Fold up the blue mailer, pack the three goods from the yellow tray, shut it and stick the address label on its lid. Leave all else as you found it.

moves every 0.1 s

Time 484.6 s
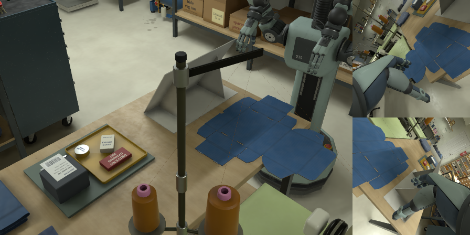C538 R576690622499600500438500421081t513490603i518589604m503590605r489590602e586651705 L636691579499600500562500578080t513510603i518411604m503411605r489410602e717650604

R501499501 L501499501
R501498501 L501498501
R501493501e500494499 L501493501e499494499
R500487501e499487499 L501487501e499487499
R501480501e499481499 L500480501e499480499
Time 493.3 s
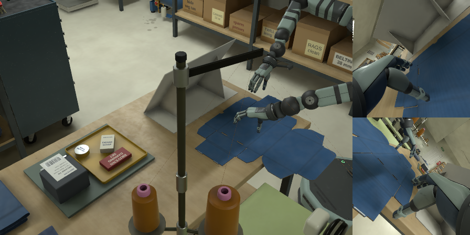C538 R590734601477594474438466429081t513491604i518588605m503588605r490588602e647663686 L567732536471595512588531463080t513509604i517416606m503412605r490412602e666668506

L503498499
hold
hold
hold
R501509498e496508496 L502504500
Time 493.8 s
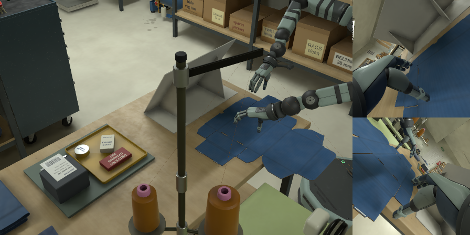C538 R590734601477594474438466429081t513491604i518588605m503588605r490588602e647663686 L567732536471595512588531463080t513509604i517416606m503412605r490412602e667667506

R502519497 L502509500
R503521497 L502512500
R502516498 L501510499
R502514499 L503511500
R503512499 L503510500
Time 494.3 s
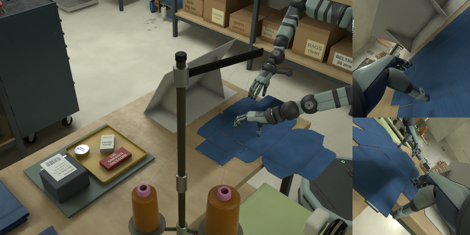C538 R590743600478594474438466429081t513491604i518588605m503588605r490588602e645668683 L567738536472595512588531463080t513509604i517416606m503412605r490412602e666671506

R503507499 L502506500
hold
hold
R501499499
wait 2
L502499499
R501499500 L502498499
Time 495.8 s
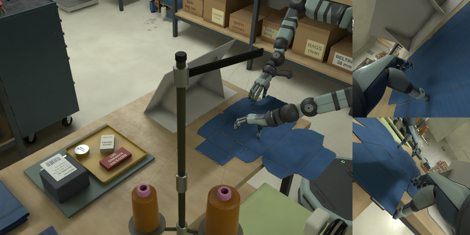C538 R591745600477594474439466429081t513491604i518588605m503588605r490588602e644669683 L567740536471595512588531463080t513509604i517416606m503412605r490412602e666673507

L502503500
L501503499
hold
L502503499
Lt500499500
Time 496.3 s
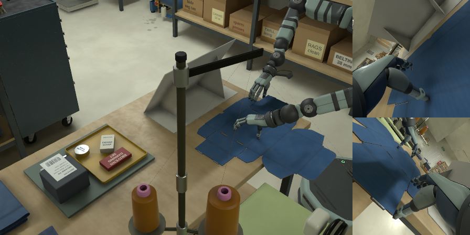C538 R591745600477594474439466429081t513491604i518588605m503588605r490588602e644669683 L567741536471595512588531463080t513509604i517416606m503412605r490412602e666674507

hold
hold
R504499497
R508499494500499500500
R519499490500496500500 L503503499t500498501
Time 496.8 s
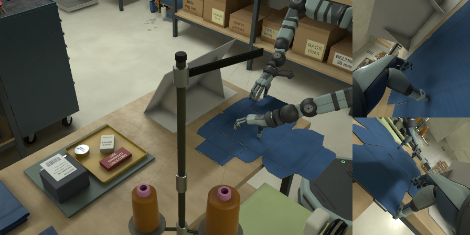C538 R592745599478594474439466429081t513491604i518588605m503588605r490588602e644669682 L567741536472595512588531463080t513509603i517416606m503412605r490412602e666674507

R531499487500493500500 L504503498
R537499485500492500500 L505502498t500497501
R539499485500492500500t501501500 L505502498
R538499484500491500500 L505502499t501497501
R538499482500491500500t502500500 L506502500
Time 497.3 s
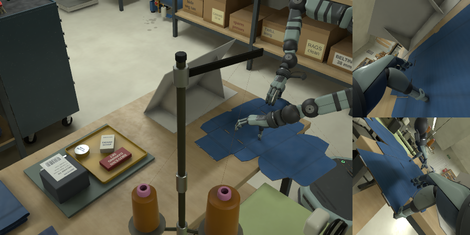C538 R609745592481594471450466421081t512492604i518588605m503588605r490588602e644669683 L569741535472595512588530463080t511509604i517416606m503412605r490412602e667673506

R537499481500491500500e495504493 L506503501
R537500481500491500500e494505492 L506503500t503498501
R536500480500491500500e492505490 L507503500
R536500478500492499500 L507503501
R534499477500492499500 L507503501t503499500
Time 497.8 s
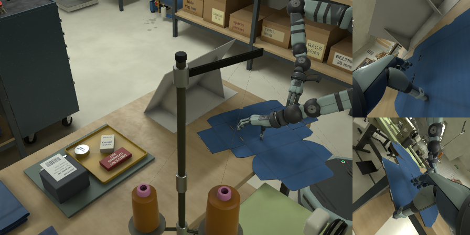C538 R626745583486594469462466414081t513491604i518588605m503588605r490588602e641671678 L571741535472595511588531463080t511508604i517416606m503412605r490412602e667671504

R533499477500491500500 L508503502t504499500
R533499476500491500500 L508503502
R532499475500491500500 L508503502t504500500
R531499474500491500500 L508503502t504501500
R530499474499491500500t502501500 L508503502
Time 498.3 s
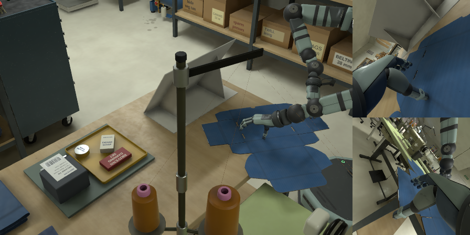C538 R644745569492594467477466409081t513491604i518588605m503588605r490588602e634673666 L574741536472595512588531463080t512507604i517416606m503412605r490412602e669669501

R529499474499492500500 L508503503t504501499
R528499473500492500500t501502500e491506468 L509503503
R527499473500491500500 L509503503
R526499472500491500500t500503500 L509503503t505500500
R524499471500491500500t500504500 L509503503t505498501
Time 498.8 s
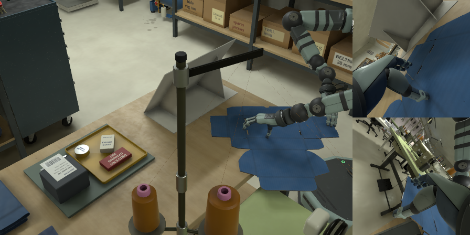C538 R657745556496594466490466407081t514492603i518588605m503588605r490588602e630675649 L577741537471595512588531463080t514507603i518416606m503412605r490412602e670668499

R521500473500492500500 L509503503t503498501
R513499483t500502501 Lt501498500
R506500494500498500500
hold
Rt500502500 Lt499500500
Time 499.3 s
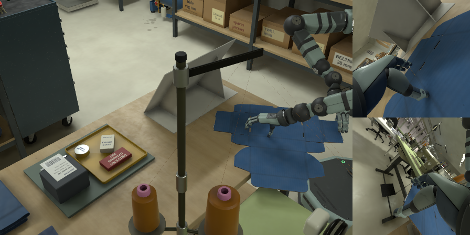C538 R664745547500594466499466406080t514495604i518588605m503588605r490588602e629675639 L579741538472595512588531463077t515504603i518416606m503412605r490412602e670667499

R500499501t500501500 L502503501
hold
Rt499500500
hold
Lt499500500
hold
hold
L501503500
hold
hold
hold
hold
Lt499499500
hold
hold
Lt498499500
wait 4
Rt500498500
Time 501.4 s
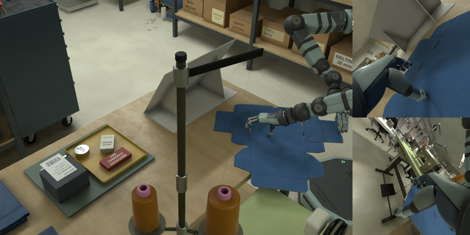C538 R664745547500594466499466406080t513495604i518588605m503588605r490588602e629675639 L579741538472595512588531463078t513504603i518414605m503412605r490412602e670667499

Rt500498499
Rt500497500
hold
hold
hold
R496490506 L501491499
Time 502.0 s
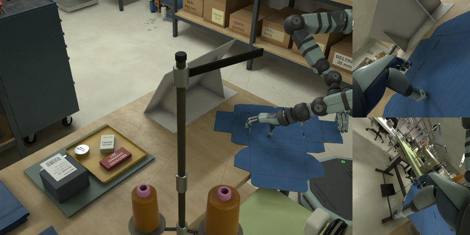C538 R664744547500594466499466406081t513492604i518588605m503588605r490588602e629675639 L579741538472595512588530463078t513504603i518414605m503412605r490412602e670667499

R491478513500501500500 L505479497
R490468518 L519475487501504501500t499502501
R490465521500501500500 L537480475501507500500t500504501e529484465
R479474525501502500500 L546484467500509500500t501504500e536488460
R467486529502504500500 L546485467500510500500e538487465
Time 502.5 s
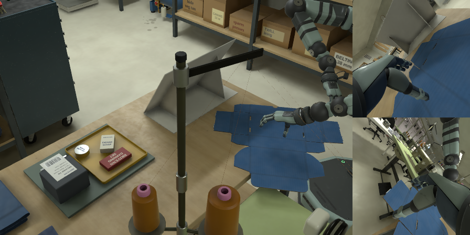C538 R656730558499594467496467406081t513492604i518588605m503588605r490588602e631661653 L593731527472595515583531455080t512507604i518414605m503412605r490412602e681658486

R459493533502505500500 L545486469500510500500e539489469
R457495534501505500500 L545487473500510499500t500501500e540490473
R457495531501504500500 L548492490500511499500
R457495524501504500500e513499526 L552497509501513500500
R454497510501505501500e504500508 L553499520501513500500
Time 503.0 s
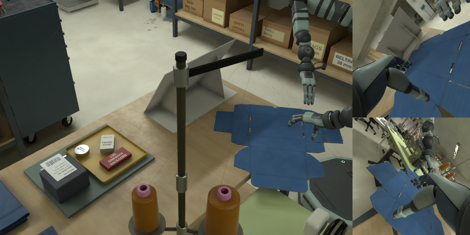C538 R633728573496595468488468406081t513492604i518588605m503588605r490588602e639657673 L618727522476595520572532439080t513509604i518414605m503412605r490412602e701653472

R450500497501506500500e495501490 L553500521500513499500
R449501489501507500500 L552500521500513499500
R450501485500507500500 L551500522500513500500
R460502474500506501500 L543501529501512500500
R471506463500505501500 L532504538501511500500
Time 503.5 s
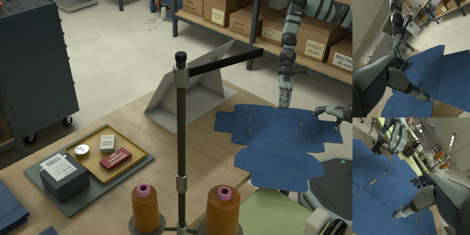C538 R609728564493595470478469407081t513492604i518588605m503588605r490588602e635657664 L643727535480595525557532425080t513508604i518414605m503412605r490412602e714652467

R477509455500504501500 L521507547501511500500
R477510453500504500500 L514508552501511500500
R477509453500504500500 L512509555501510500500
R480507456499504500500 L512508555501510501500e458507520
R489504472499503501500 L512507556501510501500e457510524
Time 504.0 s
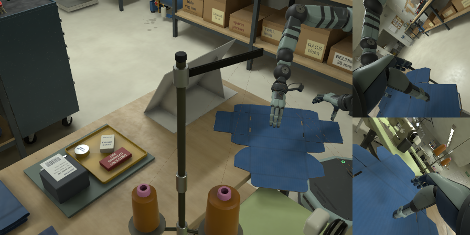C538 R597733543492595471472469409081t513492604i518588605m503588605r490588602e629663639 L650731559485594530543533416080t513508604i518414605m503412605r490412602e697653475

R497501490 L511507552501509501500
L508504534501506501500
L504501514
L501500501
hold
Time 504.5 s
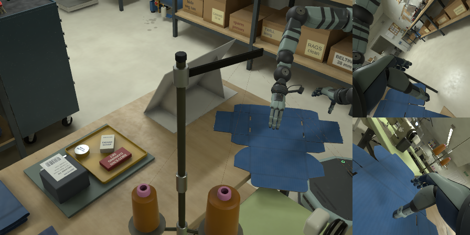C538 R596733540490595470471469410081t513492604i518588605m503588605r490588602e629664636 L653733573487594532535535413080t513508604i518414605m503412605r490412602e686656482

hold
hold
R500499503 L500500501
R501499503 L499500501
R501499502
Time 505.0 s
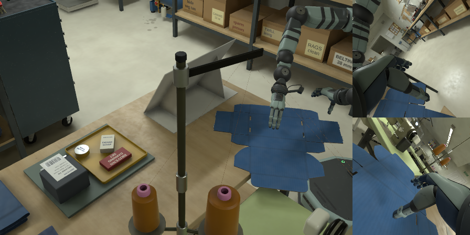C538 R596733540490595470471469410081t513492604i518588605m503588605r490588602e629663636 L653733573487594532536535413080t513508604i518414605m503412605r490412602e686656482

hold
hold
hold
R501505501 L501511500
R501512501e499512499 L501521500
R501516500 L501523499
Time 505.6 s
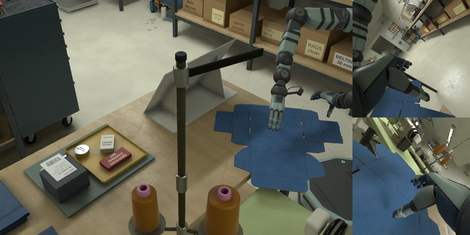C538 R596737540490595470471469410081t513492604i518588605m503588605r490588602e629665636 L653739573487594532536535413080t513508604i518414605m503412605r490412602e685659482

R501515500 L501518499
R501509500 L501515499
L501513499
L501508500
hold
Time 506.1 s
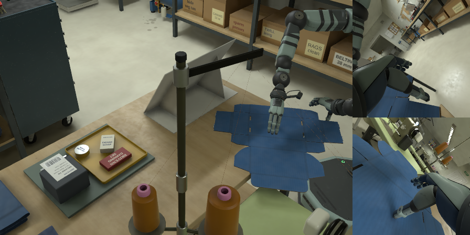C538 R596740540490595470471469410081t513492604i518588605m503588605r490588602e629668636 L653745572487594532536535413080t513508604i518414605m503412605r490412602e683665483

hold
hold
hold
hold
R502499500
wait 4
R501502501
R501503501
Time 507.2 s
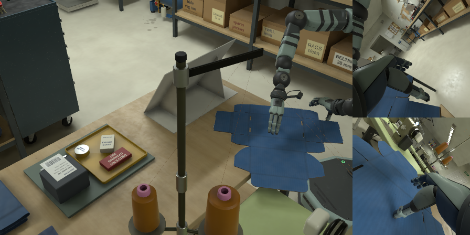C538 R596740540490595470471469410081t513492604i518588605m503588605r490588602e629668635 L653745572487594532536535413080t513508604i518414605m503412605r490412602e683665483

R501504501
R501506501
hold
hold
hold
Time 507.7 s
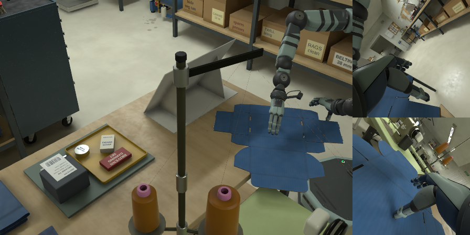C538 R596740540490595471471469409081t513491604i518588605m503588605r490588602e629669635 L653745572486594532536535413080t513508604i518414605m503412605r490412602e683665483

R501506501500500500500 L500500497
Rt499500500 L500500492
R503505501 L502499483500497500500
R505505501 L506499476500494500500
R506505501 L507500472500493500500
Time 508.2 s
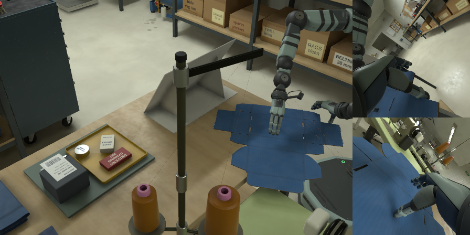C538 R597740540491595471471469409081t512493604i518588605m503588605r490588602e629668634 L654745565485594531540535415080t513507605i518414605m503412605r490412602e688665479

R507505501500500500500t500498499 L506500471500493500500t499503499
R507505501 L504500471500492500500e528501482
R507505501 L502499471500492500500e529500483
R506505502t501495498 L500500471500492500500t499503499e527501486
R506505502 L499500472500493500500
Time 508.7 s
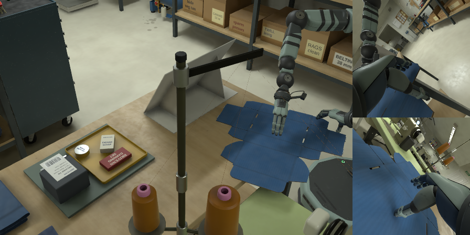C538 R600740539491595471471470409080t513495604i518588605m503588605r490588602e629668635 L655745549480594529552535422080t514508604i518414605m503412605r490412602e702665470

R505505503t501494498 L497500474500493499500t498503499
R504505504 L494499475499492500500
R503505505t500496498 L492499476499492500500
R503505506t500498499 L491499476500492500500t497502499
R504504506t500499500 L490500476500493500500
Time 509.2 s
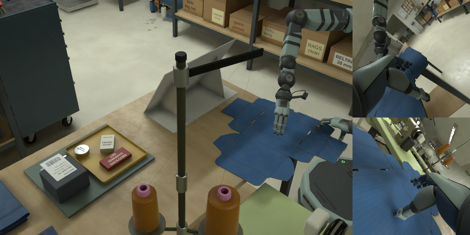C538 R602740540491595471471470409080t513495603i518588605m503588605r490588602e629667636 L651745536477594526562535430080t513509604i518414605m503412605r490412602e712664466

R503504505t500499500 L488500477500493500500
R503504505t500500501 L487499478500492500500
R503504505t500500501 L486499478500492500500
R504504505t500499500 L486499479499493500500t498500500
R504504505 L484500479499493500500
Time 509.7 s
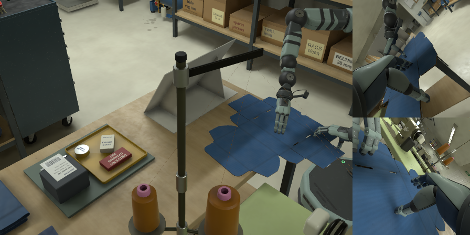C538 R603740541491595471471470409076t513499605i518588605m503588605r490588602e629667637 L643745524474594523571534439080t513511603i518414605m503412605r490412602e715664465

R503504505 L483500481500492500500t498499500
R503504505 L482499482500492500500
R504504505 L482499483500493500500t498498500
L482499484499493501500
R503504504 L489500490
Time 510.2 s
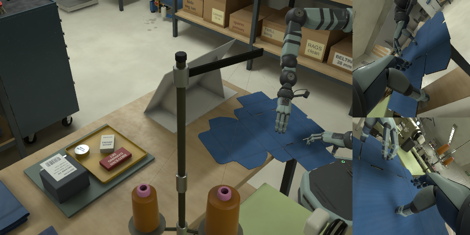C538 R604741542491595471471470409075t513500604i518588605m503588605r490588602e629667638 L635745515471594519578535448080t512509603i518414605m503412605r490412602e714664465

R502504503t502496499 L496499497500498500500t499499500
hold
Lt499499500
Lt499498500
hold
Rt502496500 Lt500497500
L501500502t500497500
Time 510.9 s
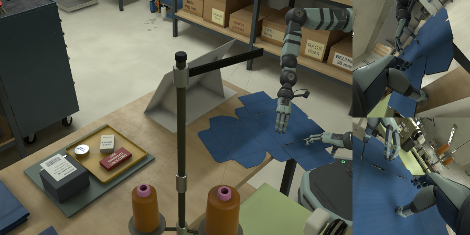C538 R604741543491595471471470409075t513500604i518588605m503588605r490588602e629667639 L634745514471594519579535450080t512507603i518414605m503412605r490412602e713664465

Lt500497501
Lt500498500
Lt500500501
hold
L500499501
Lt500500499
hold
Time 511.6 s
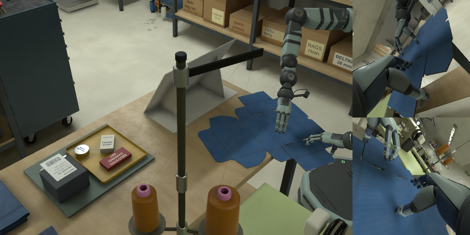C538 R604741543491595471471470409075t514500604i518588605m503588605r490588602e629667639 L634745515471594519579535450080t513506604i518414605m503412605r490412602e713664465

hold
R503504503 L499499500t500499500
R504504504 L497499499
R504504504 L497499498
R504504504 L497499498
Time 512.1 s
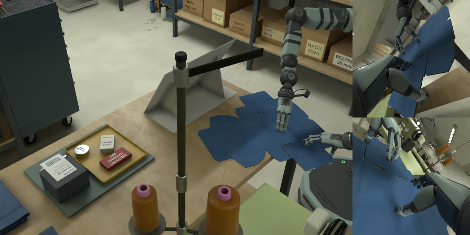C538 R605741543491595471471470409075t513500604i518588605m503588605r490588602e629666639 L633745514471594519579535450080t514506603i518414605m503412605r490412602e713664465

R503504504 L497499499e499503500
R503504504 L497499500
hold
hold
Rt503495499 Lt499498500
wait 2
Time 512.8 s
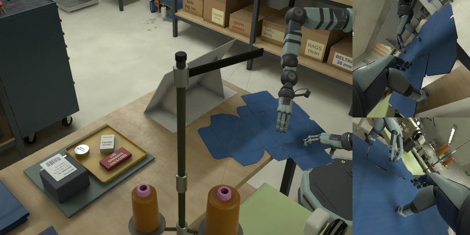C538 R605741544491595471471470409075t514500604i518588605m503588605r490588602e629666640 L632745513471594519579535450079t514505603i518414605m503412605r490412602e713665465

hold
R502492502 L505484502t498499501
R503483504 L506470505499501500500
R511478515497505501500t500496501 L497465512497505498500t499501501
R521483529496510502500t497496501e504492535 L485472519495509494500t500503500
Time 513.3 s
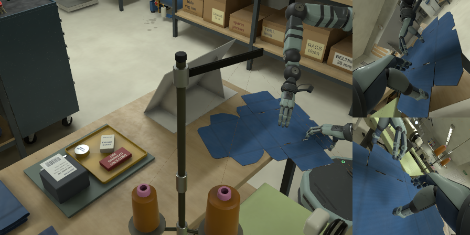C538 R609735547489595470467468411081t515494604i518588605m503588605r490588602e629663643 L631735516473595518577532446080t512506604i518414605m503412605r490412602e716659465

R526488539496513502500t497496500e506497542 L472479526493512492500
R527490541496513502500 L465485531492514491500t501502500
R528491541496514502500 L463489532492515490500
R530491540496514502500 L466490529492514491500
R530490540496514502500 L480493519495509495500
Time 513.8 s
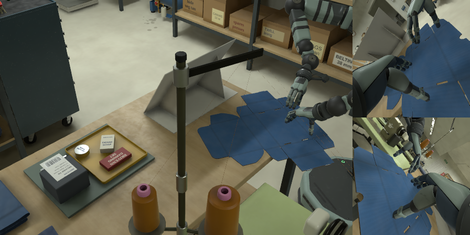C538 R622730568477592467449460424081t513491604i518588605m503588605r490588602e634662664 L615728531492599509565512425080t513508604i518414605m503412605r490412602e691647481

R528491538496513502500 L494496508
R519494524498508502500 L501499500500500500500
hold
R501501500500500500500
hold
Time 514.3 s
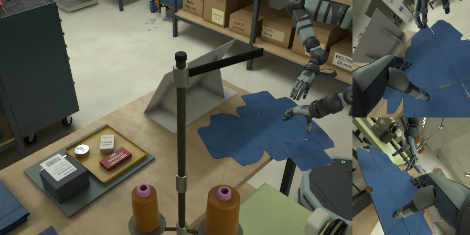C538 R628728576472590467442457431081t513491604i518588605m503588605r490588602e638667674 L614728532493599508564511424080t513508604i518414605m503412605r490412602e688646484

R501500500
hold
hold
hold
hold
hold
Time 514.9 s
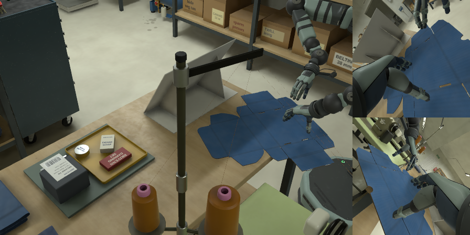C538 R628728576472590467442457431081t513491604i518588605m503588605r490588602e638667674 L614728532493599508564511424080t513508604i518414605m503412605r490412602e688646484

R501501499 L501499499
hold
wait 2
Rm500499500
Ri499500500m500488500r500494501
Rt500499500i497501500m500462487r500469496
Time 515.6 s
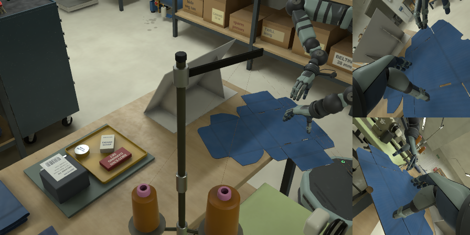C538 R628728575472590467442457431081t513491604i517588605m503584605r490586603e638667674 L614728531493599508564511424080t513508604i518414605m503412605r490412602e688646484

Rt500498500i496501499m501456470r501452477
Rm502467461r502457458
Ri498502499m502486471r502478463
hold
Rr501499493
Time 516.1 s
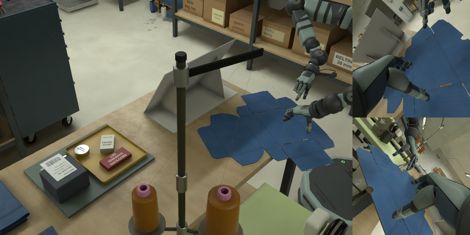C538 R628728575472590467442457431059t513490603i513586605m505537564r492533561e638667674 L614728531493599508564511424080t513508604i518414605m503412605r490412602e688646484

Rr500500495
Rr500501496
R502500500t500502501i499500500 L495503508498503499500
R503502500499500501500 L482510523495510497500
R504505501t500505501i500499500 L472516534494515496500
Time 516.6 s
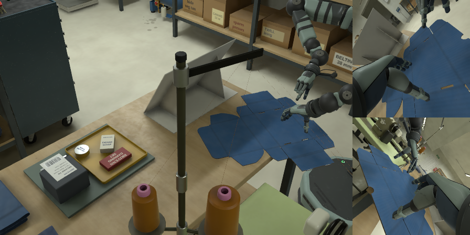C538 R629728575472590466443456431058t513491604i512586605m506537563r492534555e638668674 L611730535495600506560507420080t513508604i518414605m503412605r490412602e683647489

R503506502499501501500t499509502i500494502m500500499r500500499 L472520535494514496500
R504505501499501501500t499501500i500499500r499500500 L481523526496510497500
R506504499499501501500t500501500i500497500 L492526514498505499500
R507504499499501501500t500501500i500497497 L499522504
R507505499499501502500t500502500i500496496m500500501 L502512500
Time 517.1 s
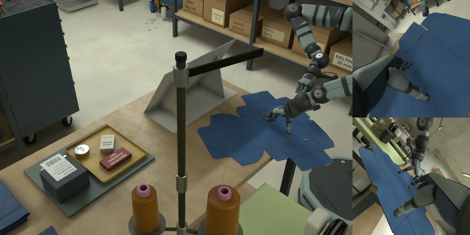C538 R630731575471589465442454432052t513495605i512582605m506537562r491534555e638676674 L603741546501600500547500412080t513508604i518414605m503412605r490412602e670656503

R506506499t500502499i500496494r501500500
R505506500499500501500t500502497i500497495
R505505500498500501500t500504495i500496494
R505505500498501501500t500504494
R506505499t500504494i500496494
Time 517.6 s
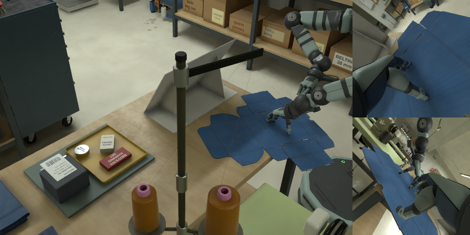C538 R632734575468587463443452434042t513501601i513574597m506537563r492534555e639686673 L603743546500600500547500412080t513508604i518414605m503412605r490412602e669657503

R506505499499501501500t500504494i500497496
R506505500499501502500t500505494i500496497
R506506500t500504495i500497499
R504511500499500501500t500504496
R501520499i500500499
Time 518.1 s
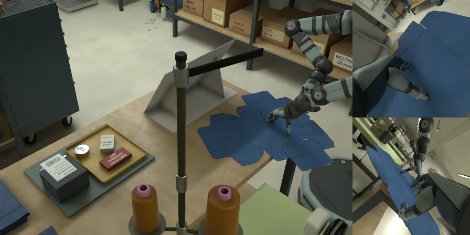C538 R634738575466586462443449436031t513509592i513568592m506537563r492534555e641695671 L603743546500600500547500412080t513508604i518414605m503412605r490412602e670657503

R500522499t500505499i501496499m500500499r500500499
R501513499t500501500i500499500r499500500
hold
Ri500502500r500500501
Ri500501500
Rm500500501
Rt500500499
hold
R502499501
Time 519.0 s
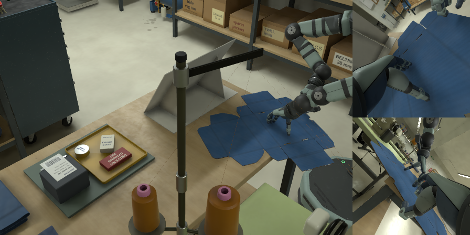C538 R634744575466586462443449436029t513511591i513568591m506536563r492534556e641698670 L603743546500600500547500412080t513508604i518414605m503412605r490412602e670657503

hold
R502499500
hold
hold
L501502500
L501505500
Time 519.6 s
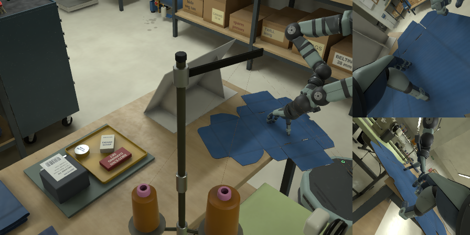C538 R634743575466586462443449436028t513511590i513568591m506537563r492534556e641698670 L603744546500600500547500412080t513508604i518414605m503412605r490412602e669657503

L501507500
L501507499
L502510499
L502512499
Lm499499501
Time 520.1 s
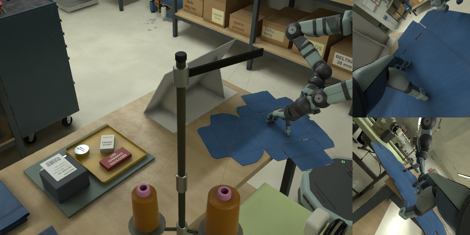C538 R635743575466586462443449436028t513511590i513568591m506537563r492534556e641698670 L602744546498600502547502412080t513509604i518414605m504413604r490412602e669659503

hold
Li500498499m499498502
Lt499499500m498498502
Li500497499
R499505500 L502513499m498497502
R499510499 L502515499
R500513499500501500500 L502517499
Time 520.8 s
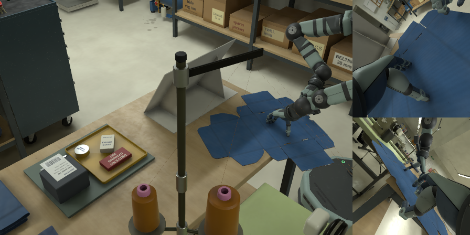C538 R635745574466586462443449436028t513511590i513568591m506537563r492534556e641698670 L602744547497600503547504412080t513510603i518413605m504414605r490412602e669659503

R499513499e504511497 L503518498i500499500m497496502
R495508498 L503519498t499497501i500501500m497495502
R490503497 Li500501500
R487500496 Lt499496501m497494502
R487499496 L503520498i500499500
